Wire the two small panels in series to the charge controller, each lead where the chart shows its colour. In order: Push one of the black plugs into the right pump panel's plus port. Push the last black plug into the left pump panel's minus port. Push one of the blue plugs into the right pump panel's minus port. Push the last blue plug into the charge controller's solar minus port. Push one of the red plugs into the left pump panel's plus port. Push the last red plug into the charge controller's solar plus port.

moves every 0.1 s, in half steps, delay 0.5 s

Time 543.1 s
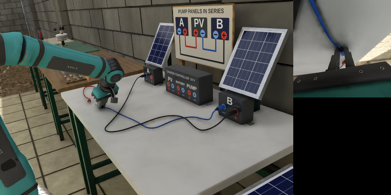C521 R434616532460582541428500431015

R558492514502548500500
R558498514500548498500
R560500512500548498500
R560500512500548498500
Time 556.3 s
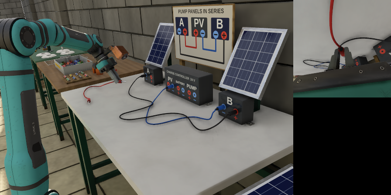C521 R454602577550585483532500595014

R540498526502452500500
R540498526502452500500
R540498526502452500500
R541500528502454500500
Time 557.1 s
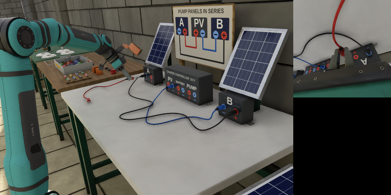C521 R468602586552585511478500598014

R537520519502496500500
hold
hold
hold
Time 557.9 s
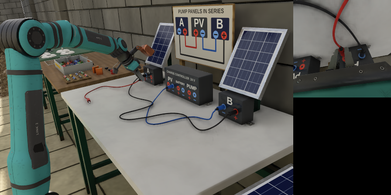C521 R483608596546585526451500587014

R520498510
R525496511502500498500
R530496514
R530500516
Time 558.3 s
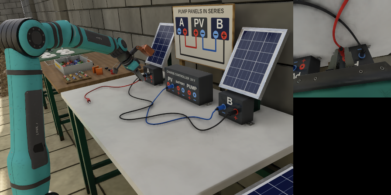C521 R483608596546585526451500587014

R530498514
R532498516
R530498516
R523498513504500497500
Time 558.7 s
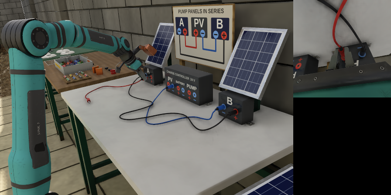C521 R487608599546585526450500587015

hold
hold
R505498503
R498498498504500497500
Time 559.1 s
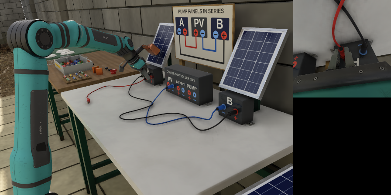C521 R491608601545586525451500587015

hold
R497498496502500498500
hold
hold
R500498498500500498514
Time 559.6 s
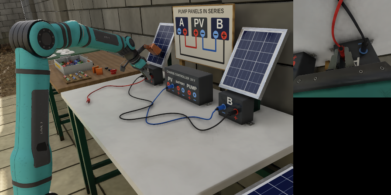C521 R491608601545586525451500587015

hold
hold
hold
hold
hold
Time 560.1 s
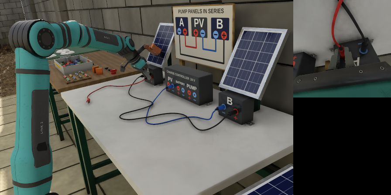C521 R491608601545586526451500587018

R483470489
R467444478502504500500
R444432467502514500500
R432446459502526500500
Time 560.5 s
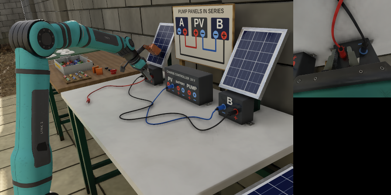C521 R491609601546585525451500587029

R430474460500538500500
R430490460500542498500
R434502461500546498500
R434504461500546498500
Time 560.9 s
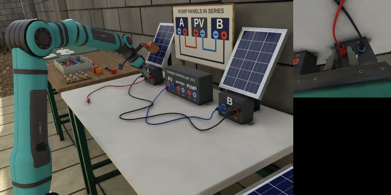C521 R488603599546585525452500588029

R434504461500546500500
R433506461500546500500
R433506461500546498500
R433506461498546498503
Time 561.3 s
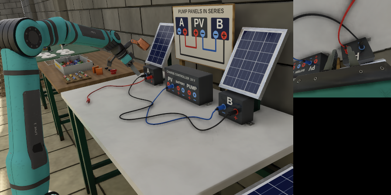C521 R476599592551585515472500596029

R433506463498546498500
R431506461498546500500
R431506461498546500500
R431506461498546500500
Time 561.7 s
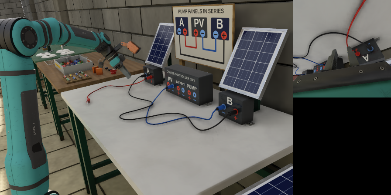C521 R465600586554584501499499600029

R431506461498546500500
R429506462498546500500
R429506462498546500500
R429506462498546500500
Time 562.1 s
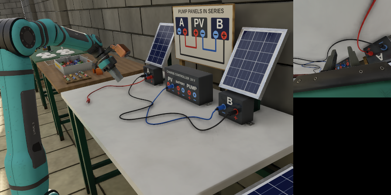C521 R453601580553584486527499596032

R429508464498546500500
R429506462498546500503
R427506462498546500500
R427506462498546500500
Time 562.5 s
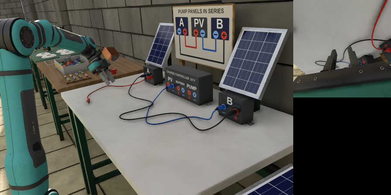C521 R440603572547583470555499584032

R427506466498544500500
R432506467498542500500
R443504473498536502500
R454504477498528502500
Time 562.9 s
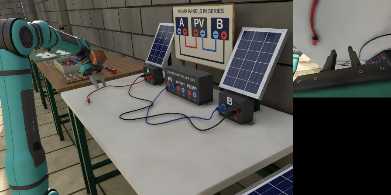C521 R427604566538583458575499566035

R472502485498516502500
R486500493
hold
hold
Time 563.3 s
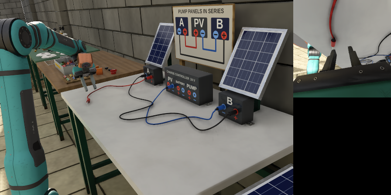C521 R417605561528582450588499547035

hold
R505524485
R508550472
R510564469
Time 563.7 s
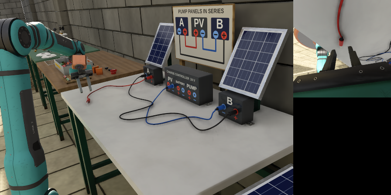C521 R412606559522582447592500538035

R506554478
R502534489
hold
hold
R499496496500498500465
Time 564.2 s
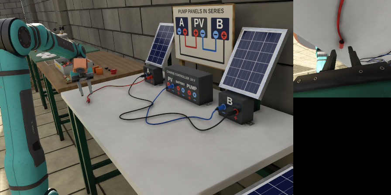C521 R413611557522582447592500538035

hold
hold
R500498498
hold
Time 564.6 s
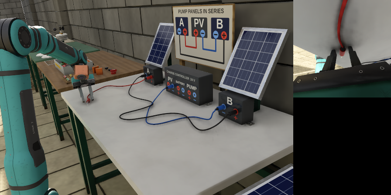C521 R414617555522582447592500538035

hold
R506462499
R516430497500498500500
R540408496502486500500
R562416493502472500500
R576444494500460500500
R580472493500456498500
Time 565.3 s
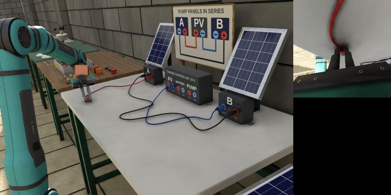C521 R414617555523582447592500539014

R582492493500452498500
R582498493500452498500
R583498495500450498500
R583498497502452498500
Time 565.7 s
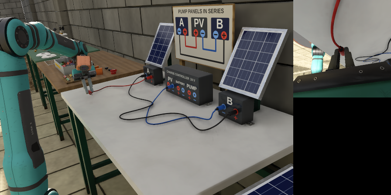C521 R419605555526582449589500545014

R583500495502450498500
R583500495502452498500
R581500495502450498500
R581498497502452498500
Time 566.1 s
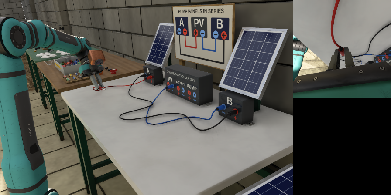C521 R434602554538582457574501568014

R579498498502450500500
R579500498502450498500
R579500498502450498500
R577498496502452498500
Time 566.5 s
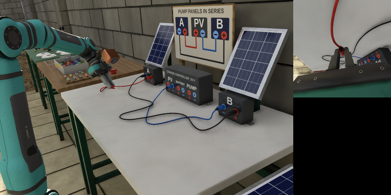C521 R448602554549582470551501586014

R577500496502452500500
R577500496502452500500
R577498498502450498500
R577498498502450498500
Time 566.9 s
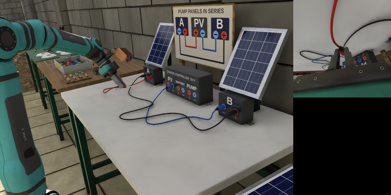C521 R464602554556582488521500598014

R575498498502452498500
R577500498502452500500
R578508504502456500500
R582518509502462500500
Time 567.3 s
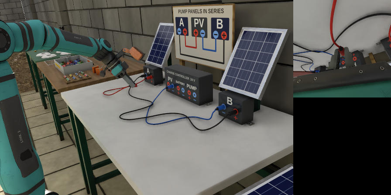C521 R477602553557582504492500600014

R576528519502476498500
R564528521500488498500
R538520516
R518508506500498500500
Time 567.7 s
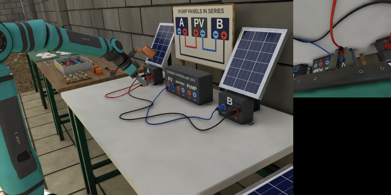C521 R489602553555582519468500595014

hold
hold
hold
R503498504
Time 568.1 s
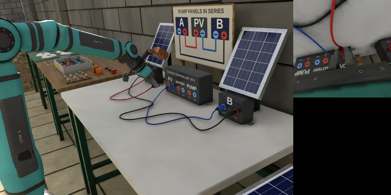C521 R503607557551582528451500587014

R508500507
R515500511
R520498510
R525496513
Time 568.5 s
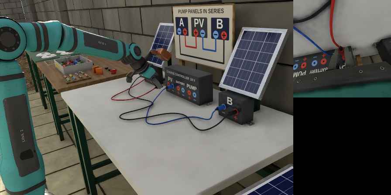C521 R505608557550582529451500587014

R527496513
R528498517502502498500
R530498516
R530498516
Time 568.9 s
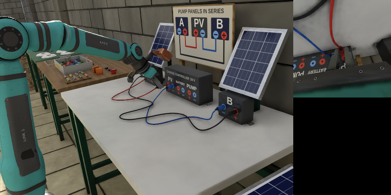C521 R506608559550582529451500587014

R530498516
R525500513
hold
hold
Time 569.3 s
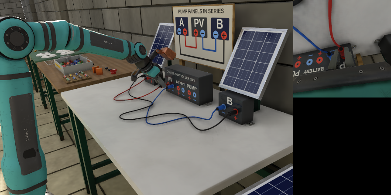C521 R510608561550582528451500587014

R504498501
R498498498502500498500
R495498497
hold
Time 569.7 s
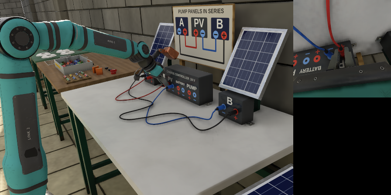C521 R513608563550582528451500587014

hold
R498498498500500502514
hold
hold
R499496496
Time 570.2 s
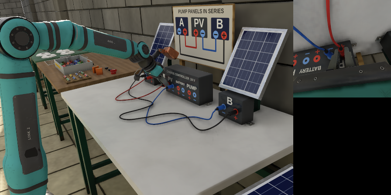C521 R513608563551582528451500587014

R497492495
R483470487
R463442479500500500508
R442418467
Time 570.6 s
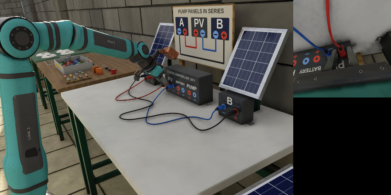C521 R513608563550582528451500587028

R430408460502500500516
R421408453
R416410450500500500510
R421420453
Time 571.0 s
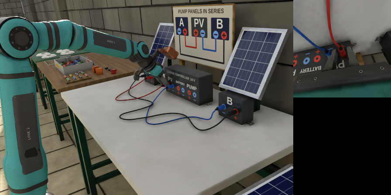C521 R513607562550582528451500587028

R433434461
R458458476
R481480488
hold
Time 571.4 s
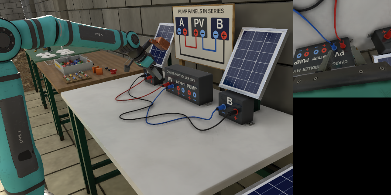C521 R500591555550582529451499587059

hold
hold
hold
hold
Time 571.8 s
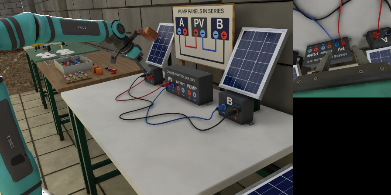C521 R489580549550582528451500587060

hold
hold
hold
hold
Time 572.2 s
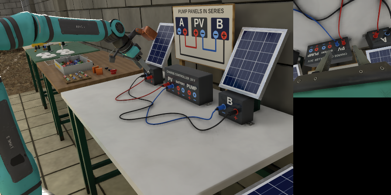C521 R489581549550582528451500587060

hold
hold
hold
hold
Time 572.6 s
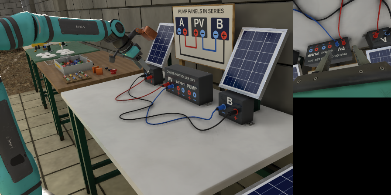C521 R489581549550582528451500587060

hold
hold
hold
hold
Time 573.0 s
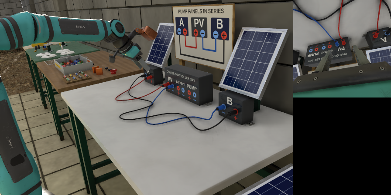C521 R489581549550582528451500587060

done
